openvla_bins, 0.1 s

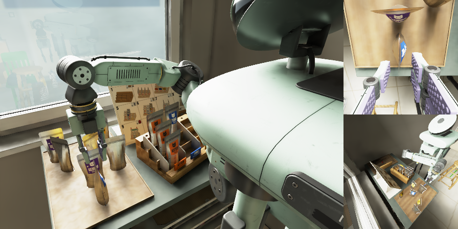R -225 116 610, 0 88 48, 85 -25 46, 31. Base. Camera 585, 0 -88 -48

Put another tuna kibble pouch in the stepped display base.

128 128 128 128 128 128 66 128 128 128
